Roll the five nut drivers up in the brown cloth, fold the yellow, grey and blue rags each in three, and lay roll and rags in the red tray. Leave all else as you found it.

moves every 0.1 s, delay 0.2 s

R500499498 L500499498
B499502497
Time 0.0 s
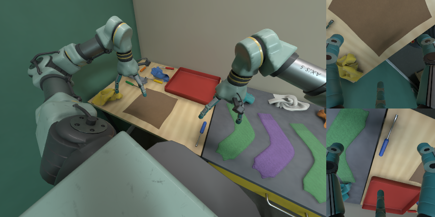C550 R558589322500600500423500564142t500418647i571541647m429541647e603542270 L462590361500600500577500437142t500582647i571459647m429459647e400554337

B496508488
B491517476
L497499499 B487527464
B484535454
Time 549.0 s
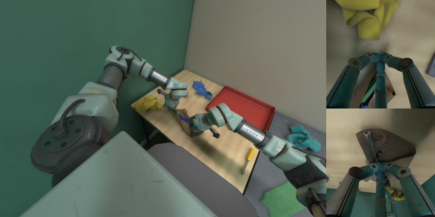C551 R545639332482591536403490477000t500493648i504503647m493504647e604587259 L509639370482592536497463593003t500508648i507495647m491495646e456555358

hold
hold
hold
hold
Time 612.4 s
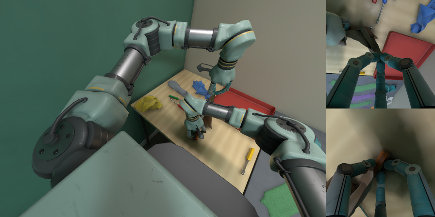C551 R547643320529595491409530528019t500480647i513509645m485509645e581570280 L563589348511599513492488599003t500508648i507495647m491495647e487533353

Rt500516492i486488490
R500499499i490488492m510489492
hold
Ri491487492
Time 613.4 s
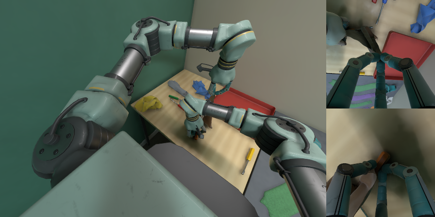C551 R547643320528595491409530528010t500483645i505509643m493509643e581569280 L562589348511599513492488599003t500508648i507495647m491495647e486533353

R511486487503487501500 L475505498497506497500
R513491485503484501500 L474505498497507497500
R514494484502483502500 L473507498496508498500
R515495484502482502500 L473507498496508498500
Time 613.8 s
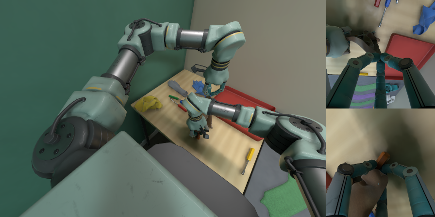C551 R549638318528596495406528521010t500483645i505509643m493509643e586565279 L556590348514598510496490599003t500508648i507495647m491495647e479535355

R515495484502482502500 L474507499496508497500
R515496484503482501500 L474507500496508497500
R515496484503482501500 L474509500495509497500
R515496483504483501500 L474510501495509497500
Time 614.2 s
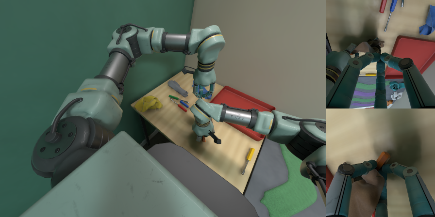C551 R554636313526596504403526500010t500483645i505509643m493509643e596563273 L547593348518598504506495600003t500508648i507495647m491495647e467539357

R515496483504483502500 L476512501495509497500
R514496483504483501500 L477513503495509497500
R514496483504483501500 L478515503494509497500
R514496484504483501500 L478515504494509497500
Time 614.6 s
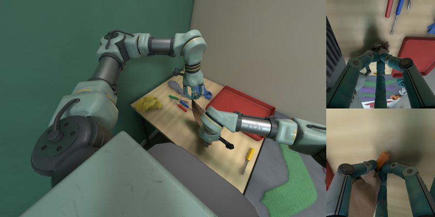C551 R560635308523596514405525480010t500483645i505509643m493509643e606561267 L538597348522597496517500599003t500508648i507495647m490495647e455544357

R515497484504483501500 L478516504494508497500
R515497484505483501500 L479516504494509496500
R515497483505483501500 L479516503494509496500
R514496484505484501500 L480515503495509496500
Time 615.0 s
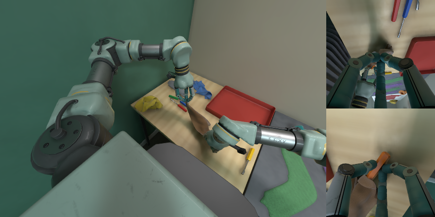C551 R565634303517596523411525462010t500483645i505509643m493509643e614560258 L530603350525596486527506596003t500508648i507495647m490495647e445549356

R512497486504486501500 L483512503496507497500
R509498489503490501500 L486509502497505498500
R505498493501494501500 L492504501498503499500
hold
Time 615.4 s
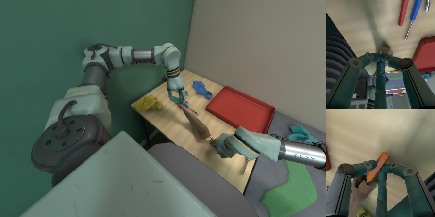C551 R569633298511594531420527446010t500483645i505509643m493509643e623559248 L523609351528593477538511592002t500508648i507495647m490495647e436553354

hold
hold
R500499499
R500499499501500500500
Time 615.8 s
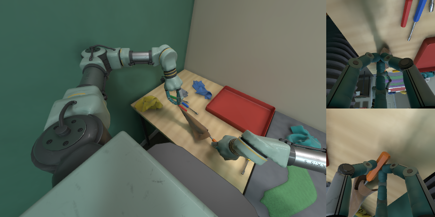C551 R571633297508594533423527442010t500483645i505509643m493509643e625559244 L520610352528593474541513590002t500508648i507495647m491495647e435554354

hold
L501499498
hold
hold
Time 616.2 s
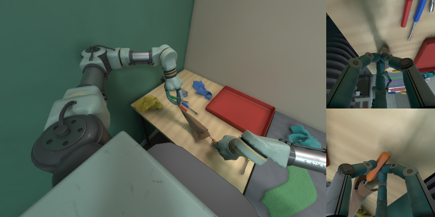C551 R571633297508594533423527442010t500483645i505509643m493509643e625559244 L521610351528593475541513591002t500508648i507495647m491495647e435554354

hold
L500498498
hold
hold
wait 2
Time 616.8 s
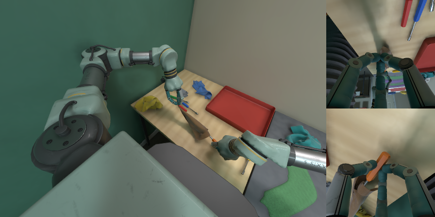C551 R571633297508594533423527442010t500483645i505509643m493509643e625559244 L521610351528593475541513591002t500508648i507495647m491495647e435554354

hold
hold
hold
hold
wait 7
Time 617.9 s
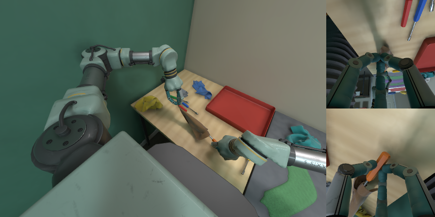C551 R571633297508594533423527442010t500483645i505509643m493509643e625559244 L521610351528593475541513591002t500508648i507495647m491495647e435554354

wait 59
R502499497
R503500495
R504501494
R504501493
R505501493
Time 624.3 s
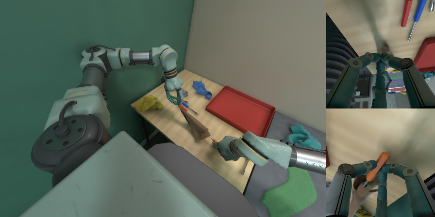C551 R571633296508594533423527442010t500483645i505509643m493509643e625559243 L521610351528593475541513591002t500508648i507495647m491495647e435554354

R505500493
R505500493
R504500494
R504501494
